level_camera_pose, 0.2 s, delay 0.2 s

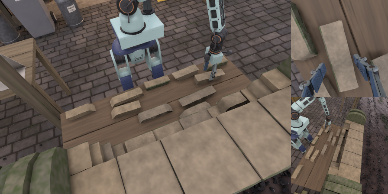R 330 856 770, 1 100 0, 24 0 -97, 78. Base. Camera 919, -8 81 58, 100 10 0
R582714442501600500524500403078 B500500500

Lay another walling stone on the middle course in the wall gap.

R582720443501600500524500403078
